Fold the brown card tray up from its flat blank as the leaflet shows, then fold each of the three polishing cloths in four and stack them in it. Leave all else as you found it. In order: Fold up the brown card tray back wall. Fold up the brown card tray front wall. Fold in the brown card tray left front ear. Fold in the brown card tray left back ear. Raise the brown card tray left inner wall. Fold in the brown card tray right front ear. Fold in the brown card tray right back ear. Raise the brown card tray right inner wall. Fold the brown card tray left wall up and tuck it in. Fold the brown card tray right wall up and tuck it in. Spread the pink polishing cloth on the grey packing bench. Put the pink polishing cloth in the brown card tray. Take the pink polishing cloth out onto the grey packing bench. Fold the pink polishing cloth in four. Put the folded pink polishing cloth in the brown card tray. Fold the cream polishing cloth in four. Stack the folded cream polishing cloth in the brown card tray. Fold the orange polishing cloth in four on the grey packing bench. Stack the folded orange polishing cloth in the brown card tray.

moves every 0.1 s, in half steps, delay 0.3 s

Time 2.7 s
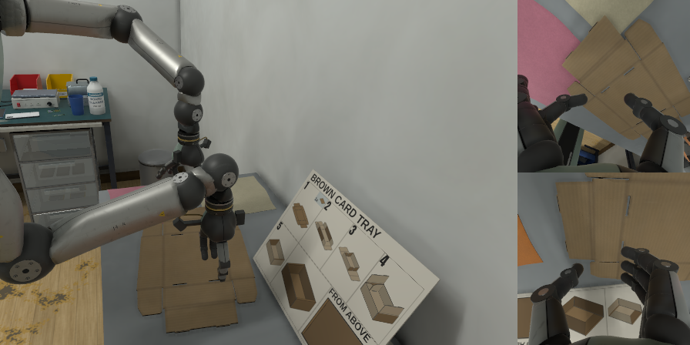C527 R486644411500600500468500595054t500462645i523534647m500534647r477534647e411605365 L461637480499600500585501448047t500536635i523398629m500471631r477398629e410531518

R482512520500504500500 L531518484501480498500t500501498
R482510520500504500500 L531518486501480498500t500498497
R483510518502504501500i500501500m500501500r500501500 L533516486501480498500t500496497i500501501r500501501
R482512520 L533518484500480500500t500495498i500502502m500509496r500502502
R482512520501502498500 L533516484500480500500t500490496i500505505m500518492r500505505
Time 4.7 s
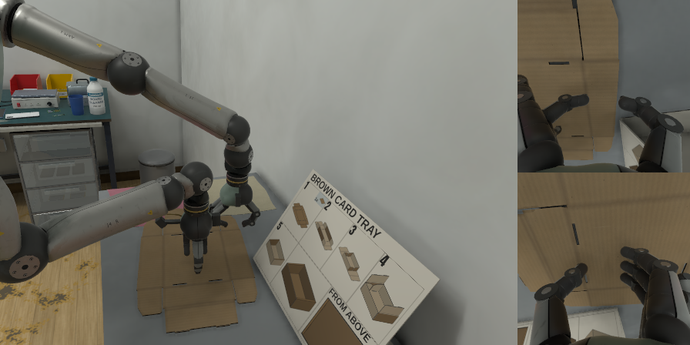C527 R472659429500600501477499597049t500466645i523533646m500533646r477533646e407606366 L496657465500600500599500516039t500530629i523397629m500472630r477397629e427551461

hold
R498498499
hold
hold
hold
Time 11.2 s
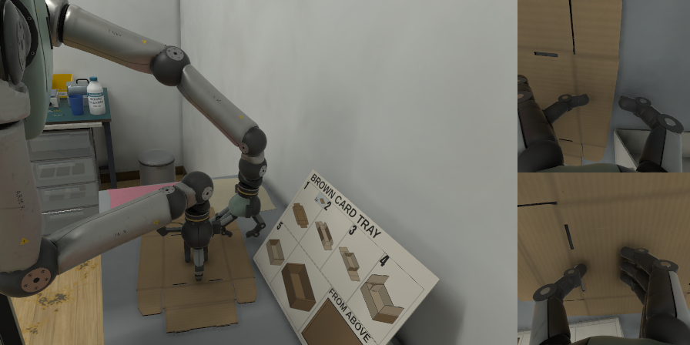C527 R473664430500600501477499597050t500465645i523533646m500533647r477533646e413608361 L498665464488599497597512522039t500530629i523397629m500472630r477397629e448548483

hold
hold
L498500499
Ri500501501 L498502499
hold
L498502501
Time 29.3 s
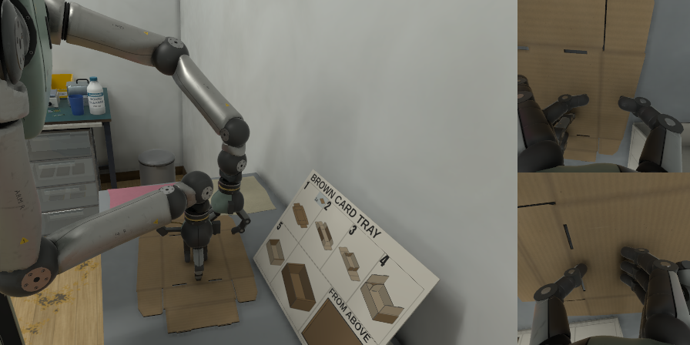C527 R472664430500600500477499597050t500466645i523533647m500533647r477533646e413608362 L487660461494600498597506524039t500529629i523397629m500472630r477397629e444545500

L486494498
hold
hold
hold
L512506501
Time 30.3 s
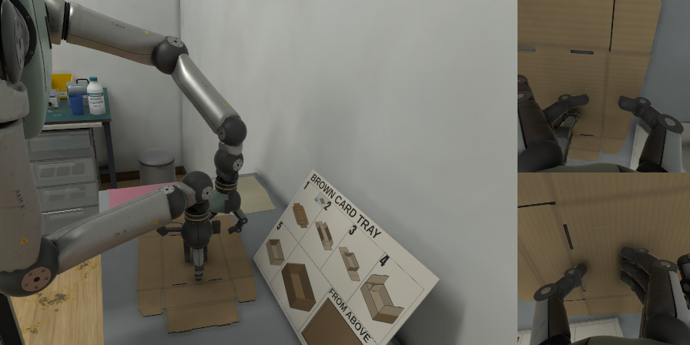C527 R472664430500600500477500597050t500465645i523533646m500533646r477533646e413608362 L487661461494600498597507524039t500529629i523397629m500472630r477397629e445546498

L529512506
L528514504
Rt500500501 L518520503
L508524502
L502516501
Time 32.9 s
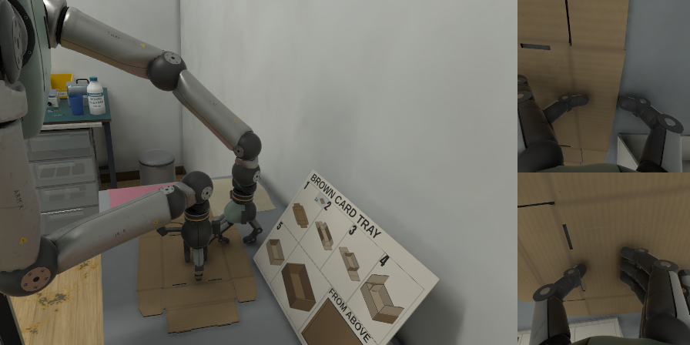C527 R472664430500600501477499597050t500465645i523533646m500533646r477532647e414608362 L496669462493600498597508525039t500529629i523397629m500472630r477397629e446552484

L494502498
L494502498m500499501
L494502498t500501501
Rt500501501 L494502498
hold
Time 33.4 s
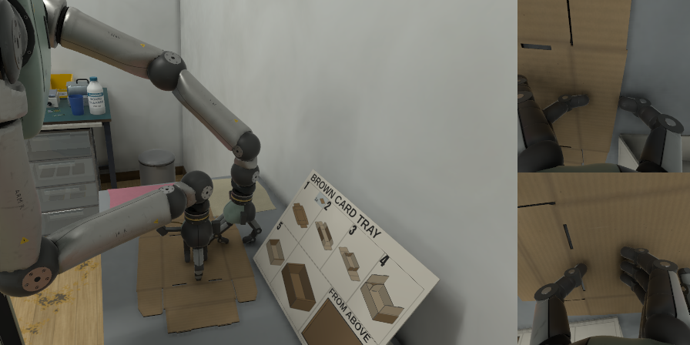C527 R472664430500600500477500597050t500465645i523533647m500533647r477533647e414608362 L495669462493600498597507525039t500530628i523397629m500473630r477397629e446552485

Rt500501500m500502501r500503500
Lt500499501
hold
Lt500498501
Ri500507502
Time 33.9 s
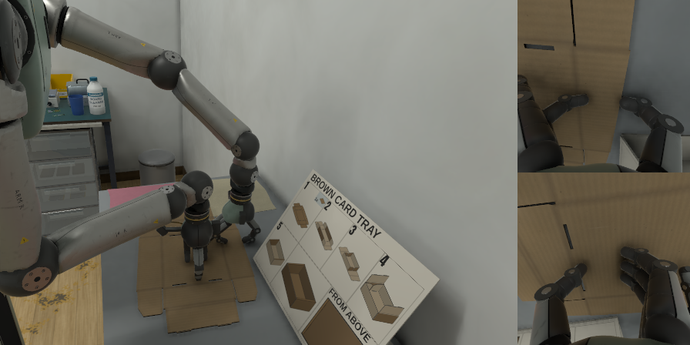C527 R472664430500600500477500597050t500465645i523533647m500533647r477533647e414608362 L495669462493600498597507525041t500531629i523397629m500472631r477397629e446552486

Rt500500501 L494504498
Rr500500501 L488504497
L487506496
L487506496t500496500
Lt500495499
Lt500494499
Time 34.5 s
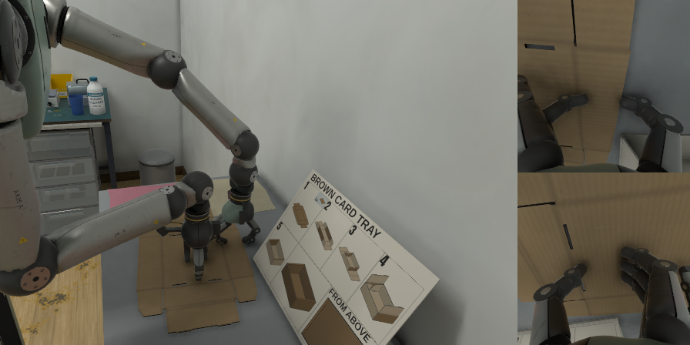C527 R472664430499600501477499597050t500465645i523533647m500533647r477534647e413608362 L494668462494600498597507525043t500532630i523397629m500472631r477397629e446552488

Rr500499500 L488506497t500493499
L487504496t500492499
L487500496t500491498
Ri500508502 L487498496t500490497
L487496496t500489496
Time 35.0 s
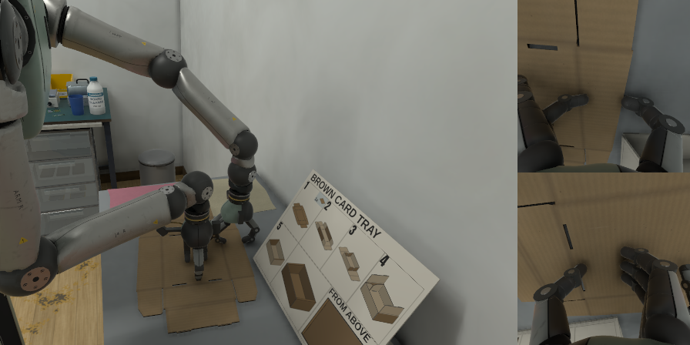C527 R472664430499600501477499597050t500465645i523533647m500533647r477534647e413608362 L494668462494600498597506525044t500534630i523397629m500472631r477397629e445551489

Rm500503501 L487492496t500488495
Rm500503501r500498500 L485490496t500487495
Rm500503500 L485488496t500486494
L485488496t500485493
Ri500508501 L485488494t500484493
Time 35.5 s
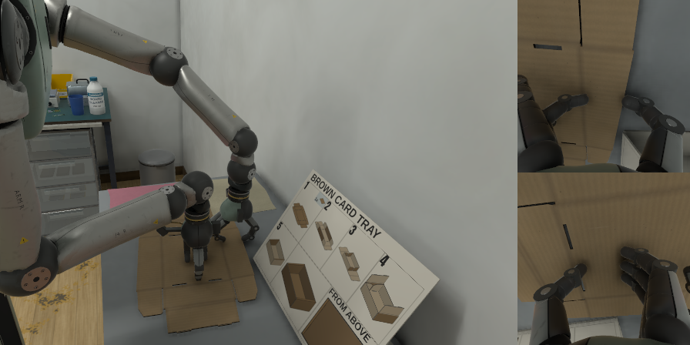C527 R472664430499600501477499597050t500465645i523533647m500533647r477534647e413608362 L493666462494600498597507525045t500535631i523397629m500472631r477397629e446550491

L483488493t500484492
Rr500497500 L483488493t500483492
L483492493t500483492
Lt500484492
Lt500484493
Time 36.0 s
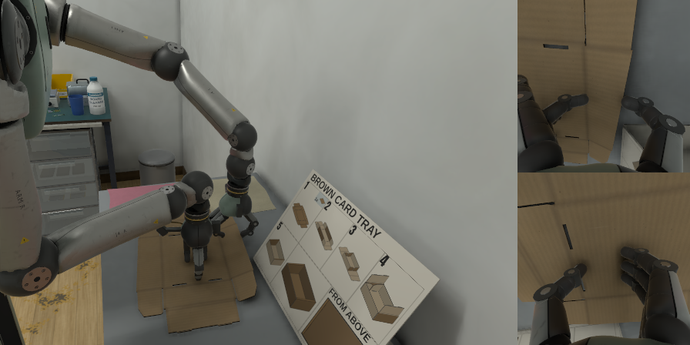C527 R472664430500600500477500597051t500465645i523533646m500534646r477534646e414608362 L493662462494600498596506525043t500533630i523397629m500472631r477397629e446547494

Lt500485493
Ri500508502 Lt500485494
L483506493t500486495
Rm500501501r500496500 L481502493
L479498492t500487497
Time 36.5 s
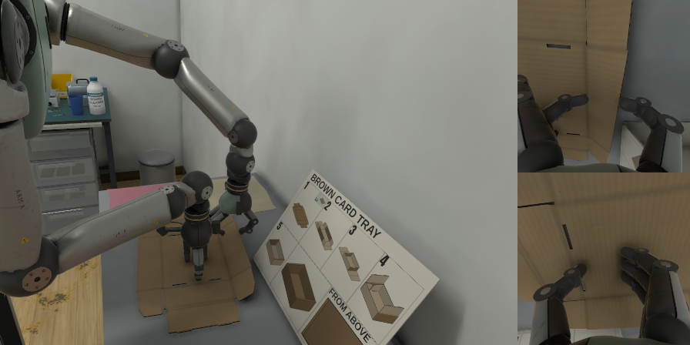C527 R472664430500600500477500597051t500465645i523533646m500534646r477534646e414608362 L493661462494600498596506525039t500529626i523397629m500472631r477397629e446546494

L479496492
Ri500509502 L477496492t500488498
L479498492t500490499
L479498492t500492500
L479500492t500494501
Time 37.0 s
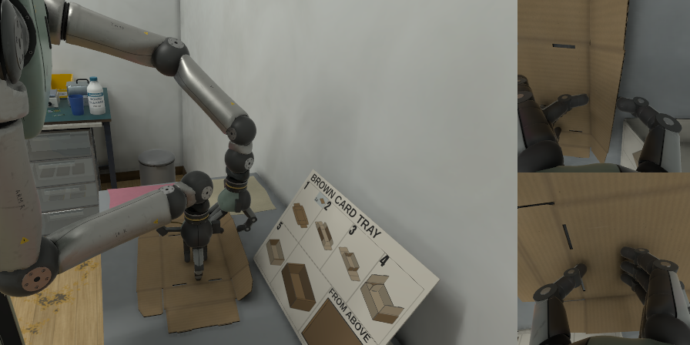C527 R472664430500600500477500597051t500465645i523533646m500534646r477533646e414608362 L491658461494600498596506525035t500525626i523397629m500472631r477397629e445545496

L479500492t500496501
Rt500501501 L481500495t500497502
Rm500500501 L483500495t500499502
Lt500500502
Lt500501502
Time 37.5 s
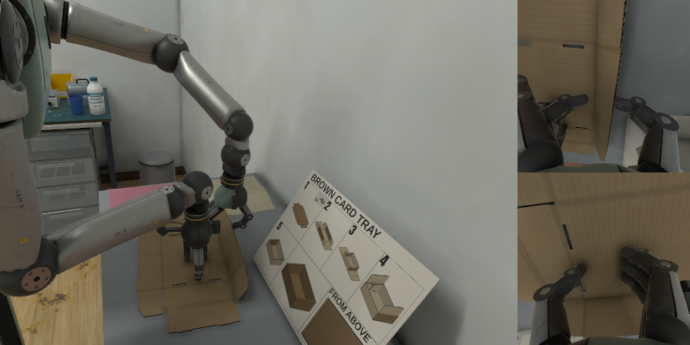C527 R472664430500600500477500597051t500465645i523533646m500534646r477533646e414608362 L489656461494600498597507525033t500523627i523397629m500472631r477397629e445543499

Lt500501502
Lt500501502
Lt500501502
Lt500500501
L501508498t500499500
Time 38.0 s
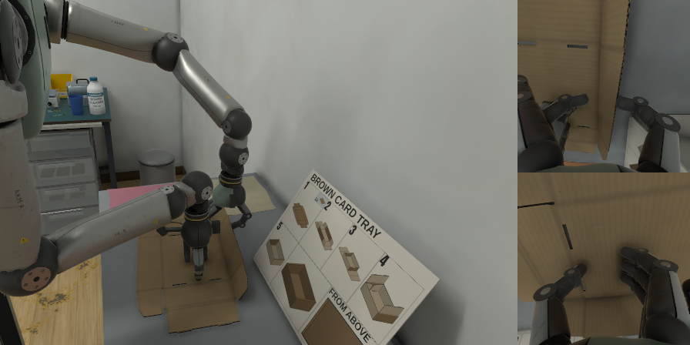C527 R472664430500600500477499597051t500465645i523533646m500534646r477532646e414608362 L488655460494600498597507525038t500528629i523397629m500472631r477397629e445543500

Ri500509502 L508512500
Ri500509503r500498501 L514516502
Rm500499502 L515518504
Rr500499500 L518524503t500497499
Rm500499501r500499500 L514530502
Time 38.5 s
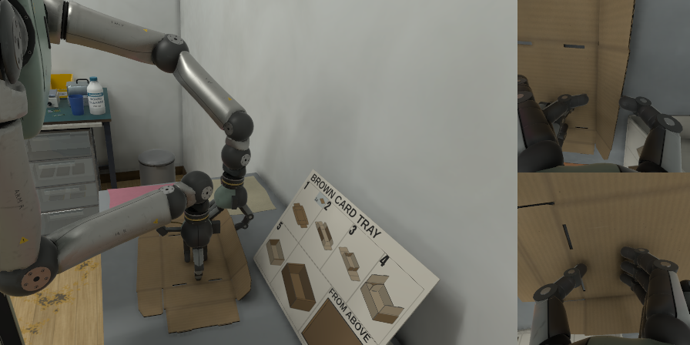C527 R472664430500600500477499597051t500465645i523533646m500534647r477532647e414608362 L490657461493600498597507525041t500530630i523397629m500472631r477397629e445544497

Rt500501501 L508532502t500500499
Rr500501500 L504528501
Lt500502500
Ri500509501 L500506500
Rm500499500r500501500
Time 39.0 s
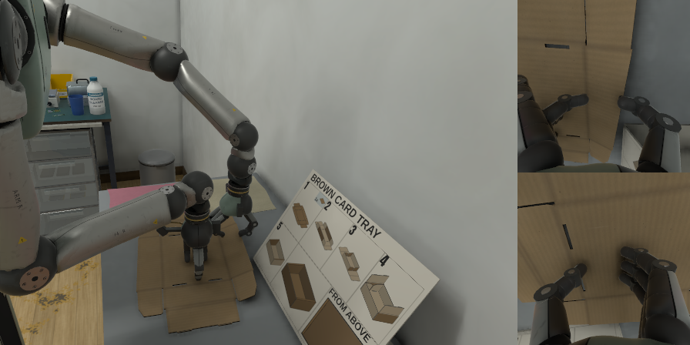C527 R472664430499600501477499597050t500465645i523533647m500533647r477531647e413608362 L493664462493600498597508525039t500529629i523397629m500472631r477397629e446549491

hold
hold
Rr500501500 L509500505
Rm500498500 L517500507
L519502505
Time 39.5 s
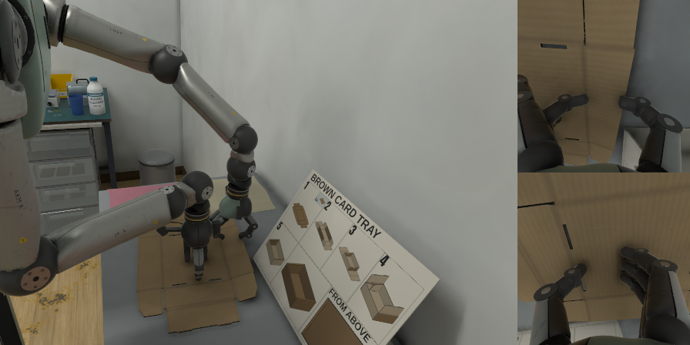C527 R472664430499600501477499597051t500465645i523533647m500534647r477532647e413608362 L493665461493600498597508525040t500529629i523397629m500472631r477397629e446549491

L517506505
L512512503
Rr500502500 L506516502
L500512500
L500506500
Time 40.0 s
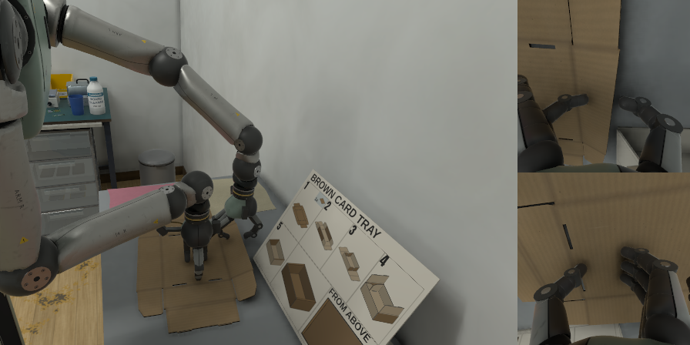C527 R472664430499600500477500597051t500465645i523533647m500534647r477532647e414608362 L497666463493600498597508525040t500530629i523397629m500472631r477397629e446550486

Rm500497500
Rt500500501
L500502500
L490506497
L479510494
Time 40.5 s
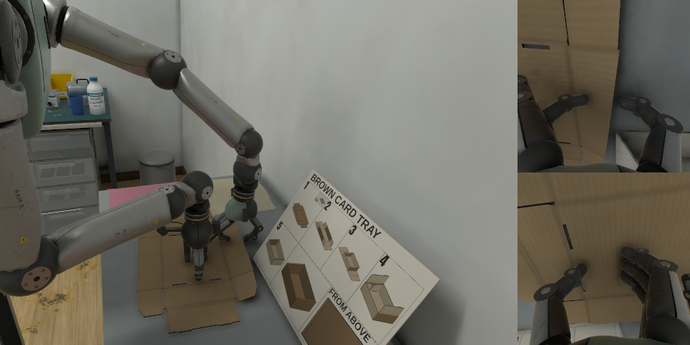C527 R472664430499600500477500597051t500465645i523533647m500534647r477533646e414608362 L497667463492600498597508525040t500530629i523397629m500472630r477397629e446551485

L475508493
L475504493
L481500495
L487494496
Rm500496500 L490486497
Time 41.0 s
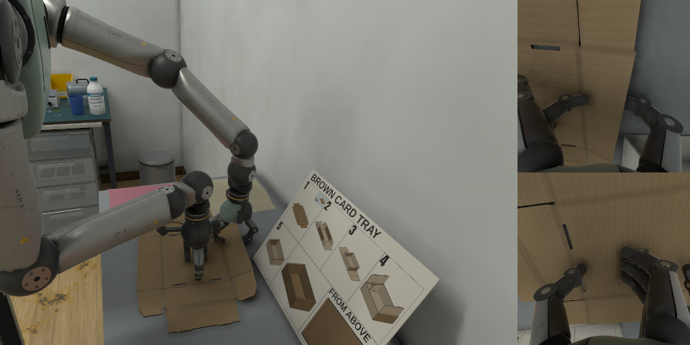C527 R472664430499600500477500597051t500465645i523533646m500534646r477533646e414608362 L491668461493600498597508525040t500530629i523397629m500472631r477397629e445552490

Ri500509502 L490480497
L490478497t500499500
L488480497
L487480496
L485482496t500498499
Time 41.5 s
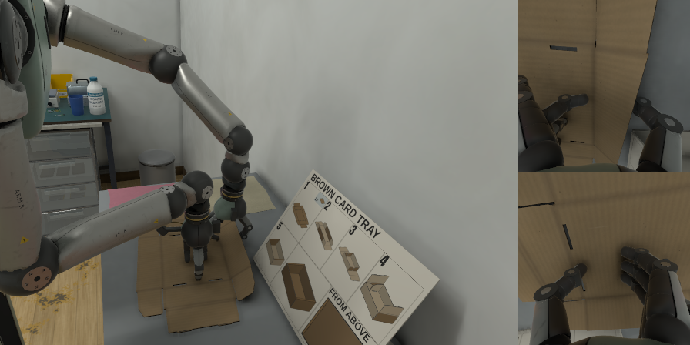C527 R472664430499600500477500597051t500465645i523533646m500534646r477533646e414608362 L488665461493600498597508525041t500531630i523397629m500472631r477397629e445549495

L483484495t500497498
Rr500500501 L479484494
L477486494
L477490494t500496497
Ri500510502 L477492494t500495497
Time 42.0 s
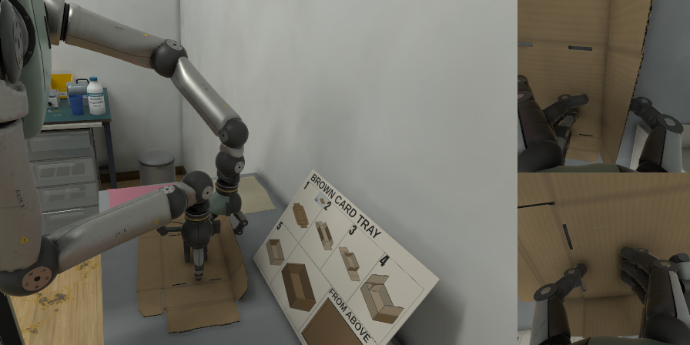C527 R472664430499600500477500597051t500465645i523533646m500533646r477533646e414608362 L484660459493600498597508525042t500532630i523397629m500472631r477397629e444546500

L477494494
L477498494t500494497
L477500494t500494497
L477502494t500494497
L479504494t500493497
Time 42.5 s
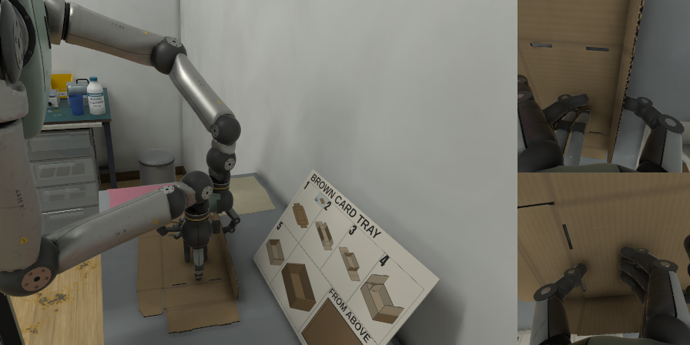C527 R472664430500600500477500597049t500465645i523533647m500532647r477533647e414608362 L479658458493600498597508525042t500532629i523397629m500472631r477397629e442546504

L481506493
L485506496
hold
Rm500498500 L494504498
hold
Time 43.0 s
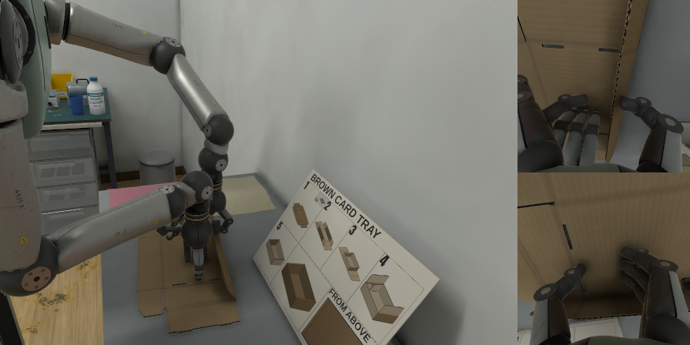C527 R472664430500600500477499597049t500465645i523533647m500532647r477533647e414608362 L474659457493600498597507525039t500529628i523397629m500472631r477397629e441546506

Rr500501500 Lt500496499
Rm500499501
Lt500497500
Rt500501500
hold
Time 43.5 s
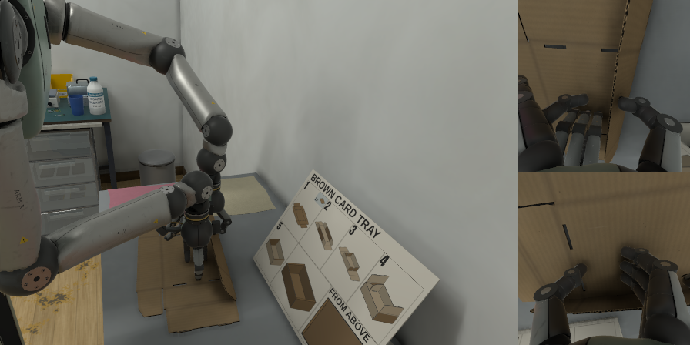C527 R472664430500600500477500597049t500465645i523533647m500532647r477533647e414608362 L474659457493600498597507525039t500528628i523397629m500472631r477397629e441547506

Rr500501500 Lt500498501
Rm500500501r500500501 L504502501
Rr500499500 L513498504t500499501
Rr500499500 L521498506
Rr500499500 L525500507t500501501
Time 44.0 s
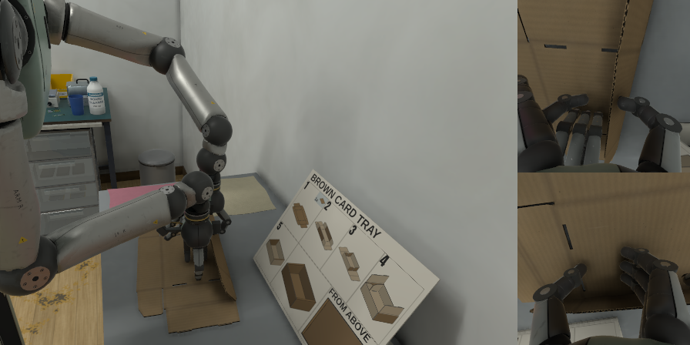C527 R472664430499600501477499597049t500465645i523533647m500532647r477533647e413608362 L474659457493600498597507525038t500527628i523397629m500472631r477397629e441546506

Rr500499500 L528502506
Rt500501501r500499500 L529504506t500501501
L525506507t500501500
Rm500501500 L521508506t500501500
L515508504t500501500
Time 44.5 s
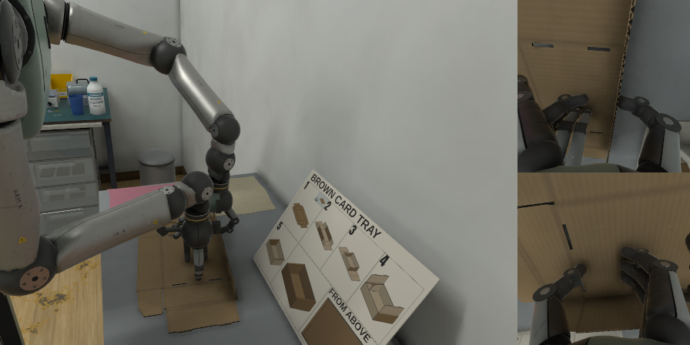C527 R472664430499600501477499597049t500465644i523533647m500532647r477533647e413608362 L481659458493600498597508525039t500528629i523397629m500472631r477397629e443546502

Rt500501502 L508504502t500501500
hold
Rr500499500
hold
Rt500500501
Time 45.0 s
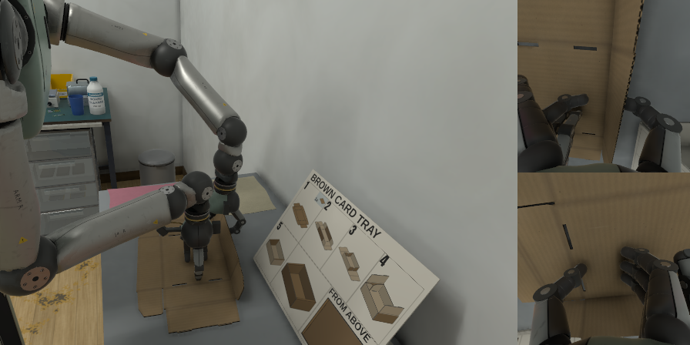C527 R472664430499600500477500597049t500465645i523533647m500533646r477533647e413608362 L484660459493600498597508525040t500530629i523397629m500472631r477397629e444547500

hold
Rm500501501 L502502501
hold
hold
hold
Rm500502501 L488496497500498500500t500500499
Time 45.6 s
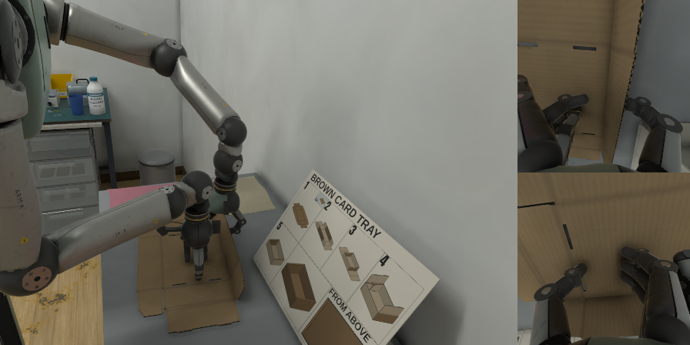C527 R472664430499600500477500597049t500466645i523533647m500533647r477533647e414608362 L484660459493600498597508525040t500530629i523397629m500472631r477397629e444547500

L476490496502496501500
Rr500498500 L472490494
Ri500509502 L473494493
L473498493
L473502493t500498499
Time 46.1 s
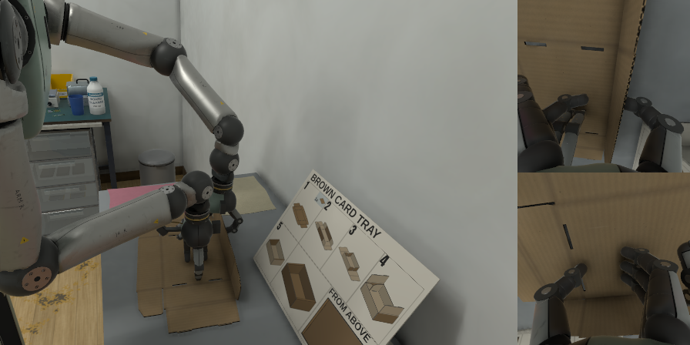C527 R472664430500600500477500597049t500466645i523533647m500533647r477533647e414608362 L480659458493600499596508527042t500531629i523397629m500472631r477397629e443546502

L473506493t500497499e495500509
L475508493t500496499e496500507
Rt500499500 L479510494t500495499
Ri500508501 L481510495
Rm500503500 L483510495t500494499
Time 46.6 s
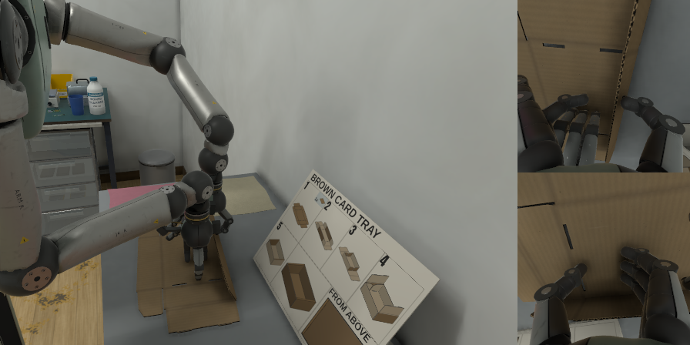C527 R472664430499600500477500597049t500466645i523533647m500533647r477533647e414608362 L474659457493600499596507527043t500533629i523397629m500472631r477397629e441546505

Rr500499500 L487510496t500494499
Rm500503501
Lt500494499
Ri500508502 Lt500493499
Rt500500501
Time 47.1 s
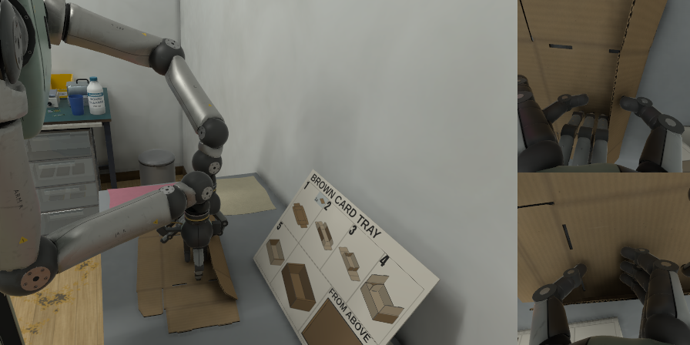C527 R472664430500600501477499597050t500465644i523533646m500532646r477533646e413608362 L471660456493600499596507527042t500532629i523397629m500472631r477397629e441547506

Rt500500502
Rm500504501r500500501 Lt500493499
Lt500492499
hold
Ri500508503
Lt500492498
hold
Rm500503501
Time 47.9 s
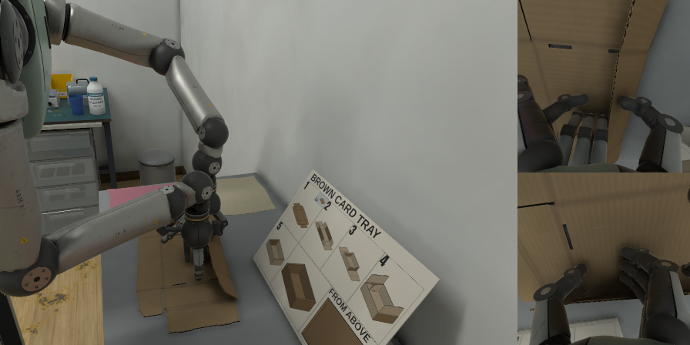C527 R472664430500600500477500597049t500465645i523534646m500533646r477533647e414608362 L472660456494600499596507527041t500530629i523397629m500472631r477397629e441547506

Ri500508502
Lt500492498
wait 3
Rm500502501 L500500500
L510494503t500491498
L521492506t500493498
L529492508
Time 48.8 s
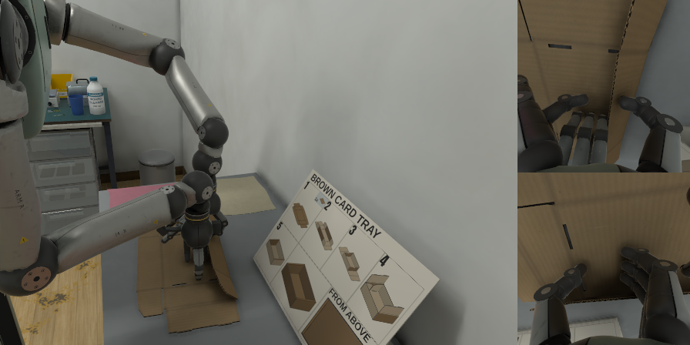C527 R472664430499600501477499597051t500465645i523533647m500534647r477533647e413608362 L472660456493600499596507527039t500529629i523397629m500472631r477397629e441547506

Ri500507502m500501501r500501500 L531494509t500499499
L531498509t500501500
L531504509t500503501
L529506508t500504501
L523508506t500504501
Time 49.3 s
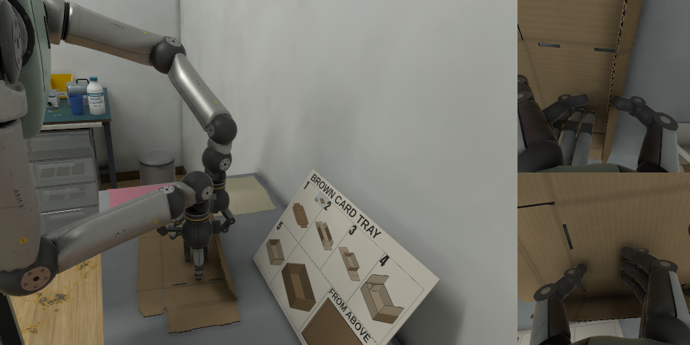C527 R472664430499600501477499597051t500465645i523533647m500534647r477533647e413608362 L478658458492600498596508527034t500523627i523397629m500472631r477397629e442546503

L519508505t500504501
L512506503
Lt500503501
Ri500507501
Rm500500501
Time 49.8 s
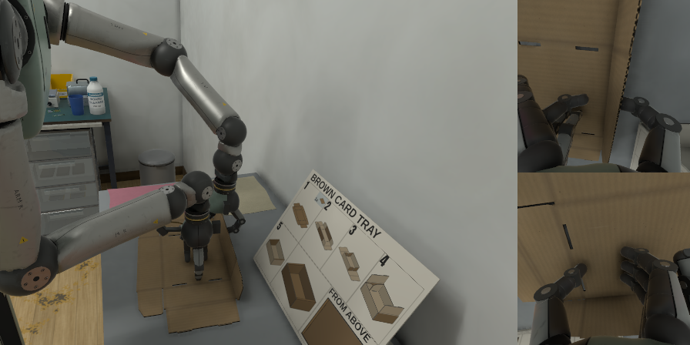C527 R472664430499600501477499597051t500465645i523533647m500534647r477533647e414608362 L484660460492600499596508527038t500528628i523397629m500472631r477397629e444546500

R500500500500500500500
R501504498m500500501
R499512498i500502500m500499500
R493508494t500500499i500496499m500499499
R493498496501502498500i500495499
